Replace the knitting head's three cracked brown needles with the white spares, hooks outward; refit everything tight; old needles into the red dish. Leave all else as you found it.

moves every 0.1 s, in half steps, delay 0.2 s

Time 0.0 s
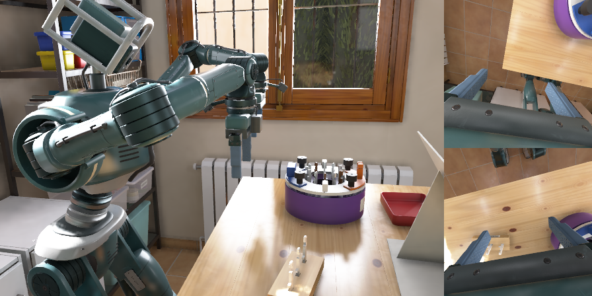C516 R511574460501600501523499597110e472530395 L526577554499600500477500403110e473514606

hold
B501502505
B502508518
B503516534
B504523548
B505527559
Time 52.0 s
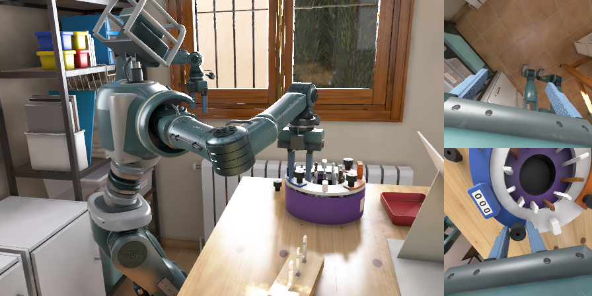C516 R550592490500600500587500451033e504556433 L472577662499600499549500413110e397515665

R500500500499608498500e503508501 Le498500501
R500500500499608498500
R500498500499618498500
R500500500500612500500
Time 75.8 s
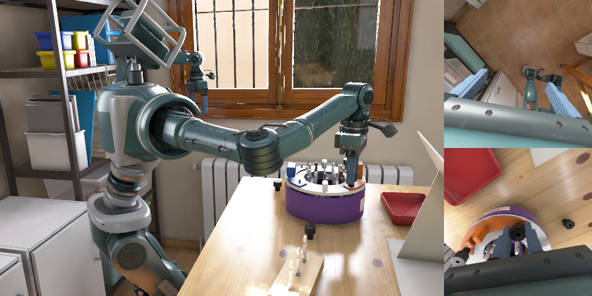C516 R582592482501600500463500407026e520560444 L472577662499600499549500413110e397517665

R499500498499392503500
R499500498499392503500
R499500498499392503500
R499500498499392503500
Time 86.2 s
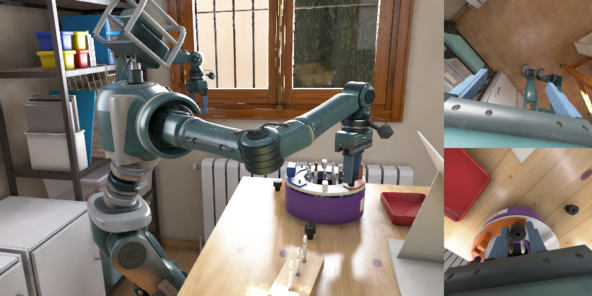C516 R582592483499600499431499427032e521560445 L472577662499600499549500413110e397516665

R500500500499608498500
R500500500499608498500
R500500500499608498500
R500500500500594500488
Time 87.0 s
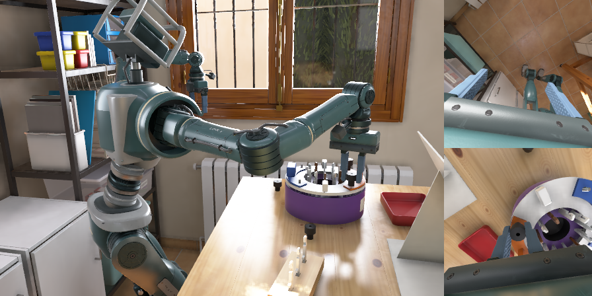C516 R582592482500600501411499545026e520560445 L472577662499600499549500413110e397516665

R499500498501390502492
R499500498502392503500
R499500498500392504500
R499500498499392503500
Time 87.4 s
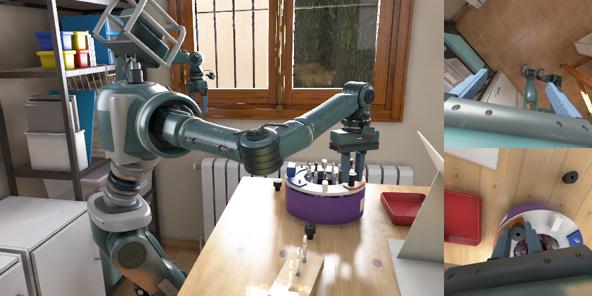C516 R582592482500600500403500475026e520560445 L472577662499600499549500413110e397516665

R499500498499392503500e502494499
R499500498499392503500
R499500498499392503500
R499500498499390503500
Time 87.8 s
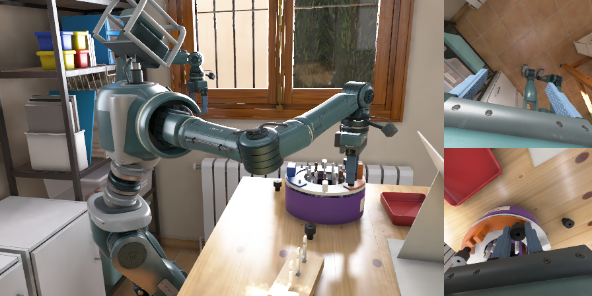C516 R582592482500600500453500412026e520560445 L472577662499600499549500413110e397516665

R499500498499390503500
R499500498499392503500
R500500500499392503500
R500500500499392503500
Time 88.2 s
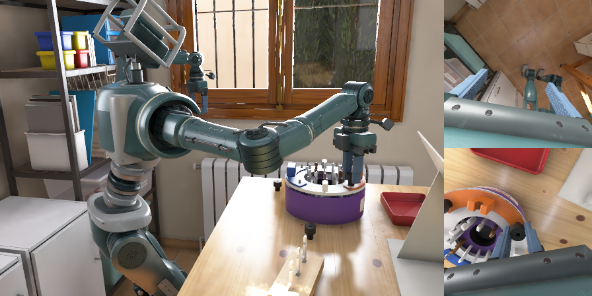C516 R582592482501600499543499410026e520560445 L472577663499600499549500413110e397516665

R500500500501392502500
R500500500502392503500
R500500500502392503500
R500500500502390503500
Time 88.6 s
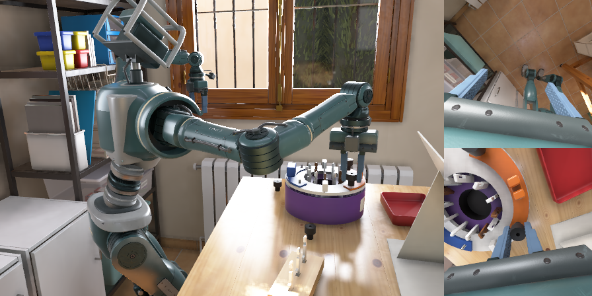C516 R582592482502600499592498460026e520560444 L472577662499600499549500413110e397516665

R500500500502390503500
R500500500501392502500
R500500500501392502500
R500500500500392504500e502494499
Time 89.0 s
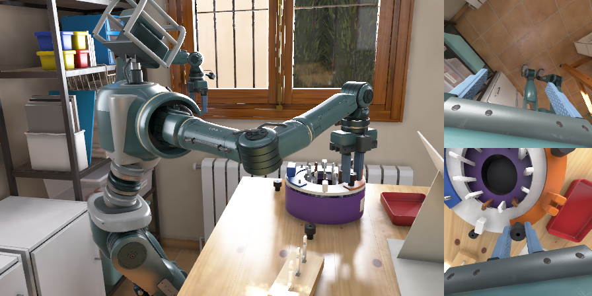C516 R582592483502600500587498550026e520560444 L472577662499600499549500413110e397516665

R500500500500392504500
R500500500501392502500
R500500500501390502500
R500500500501398502500
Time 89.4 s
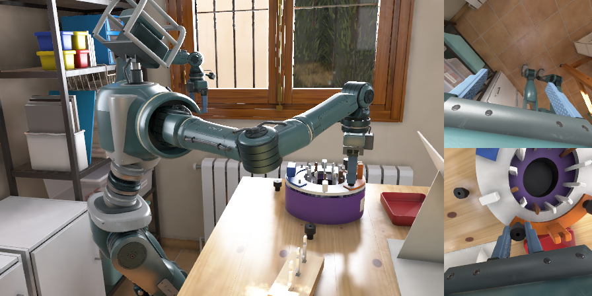C516 R582592483501600501523499597026e520559444 L472577662499600499549500413110e397516665

R500500500501438502500
R500500500501478502500
hold
hold
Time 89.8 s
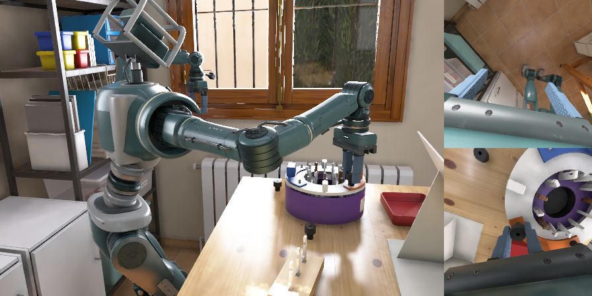C516 R582592482501600501466499594026e520559444 L472577662499600499549500413110e397516665

R500500500501546502510
R500500500500592500507
R500500500500608500500
R500500500500608500500
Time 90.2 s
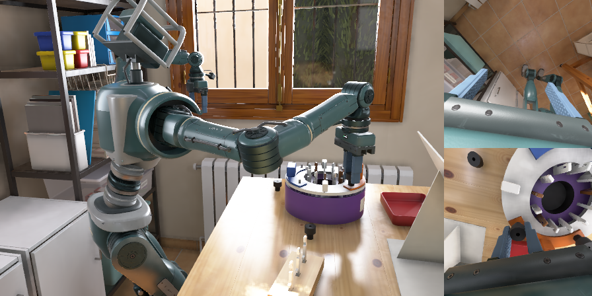C516 R582592483501600501487499599026e520559444 L472577662499600499549500413110e397516665

R500500500498608501500
R500500500497608499500
R500500500499610498500
R500500500499608498500
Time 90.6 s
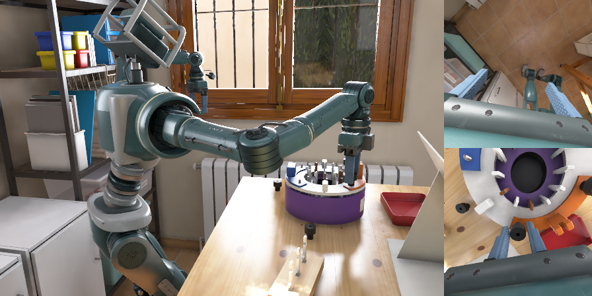C516 R582592482500600500564499577033e520560445 L472577662499600499549500413110e397516665

R500500500499608498500
R500500500499608498500e499494498 Le499500498
R500500500499608498500
R499500498499610498500
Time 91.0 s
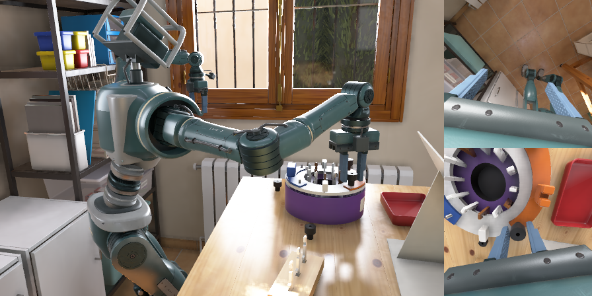C516 R582592483501600500600499505033e520560445 L472577662499600499549500413110e397516665

R500500500499608498500
R500500500499608498500
R500500500497608499500
R500500500497608499500
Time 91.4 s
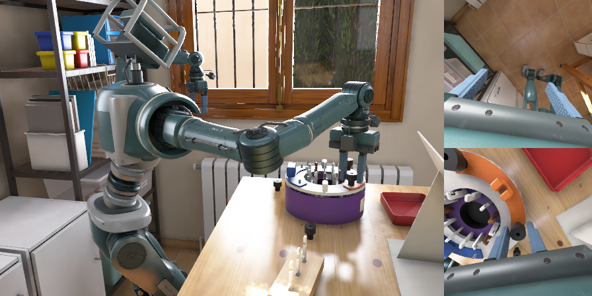C516 R582592482501600500578499438033e520559445 L472577662499600500549500413110e397516664

R500500500499608498500
R500500500499608498500
R500500500499608498500
R498500501499608498500
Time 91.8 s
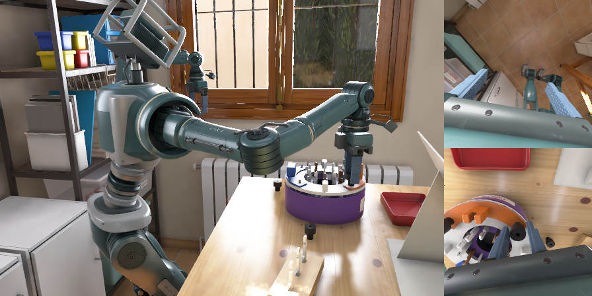C516 R582592482500600499507499400033e521560445 L472577662499600500549500413110e397516665

R498500501499610498500e499494498 Le499500498
R500500500499610498500
R502500499499608498500
R500500500500608500500
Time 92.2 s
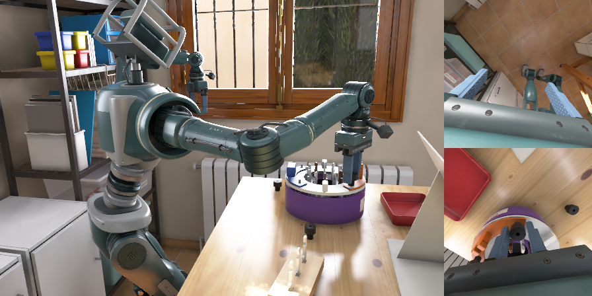C516 R582592482500600500424499435033e521560445 L472577662499600499549500413110e397516664

R500500500500608500500
R500500500497608499500
R500500500497608499500
R500500500499594498488
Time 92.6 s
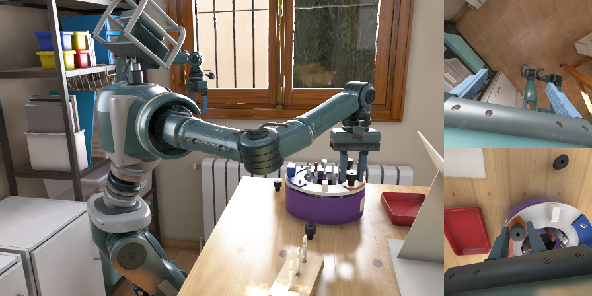C516 R582592482499600501401499511033e520560445 L472577662499600499549500413110e397516664

R500500500500516500500
R500500500501434502500
R500500500501398502500
R500500500502392503500
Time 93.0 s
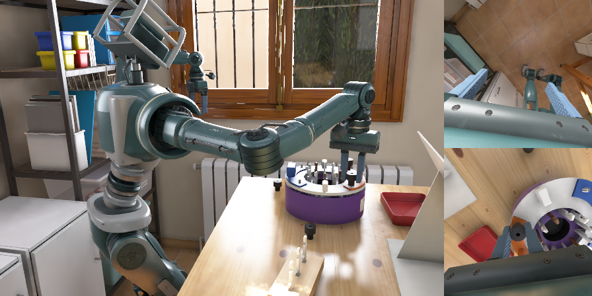C516 R582592482500600500410499544026e521560445 L472577662499600500549500413110e397516664

R498500501502392503492
R498500501502392503500e501494497
R498500501502392503500
R497500499500390504500
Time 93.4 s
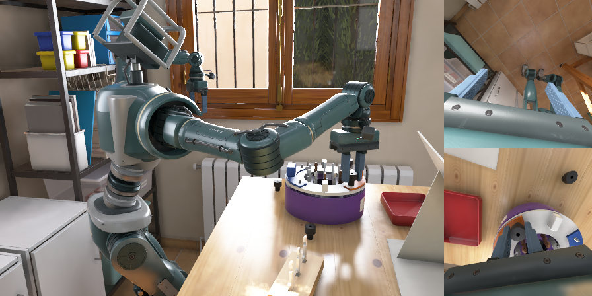C516 R582592482500600500403500475026e521560445 L472577662499600500549500413110e397516664

R499500498500390504500
R499500498500392504500
R499500498499392503500
R499500498499392503500
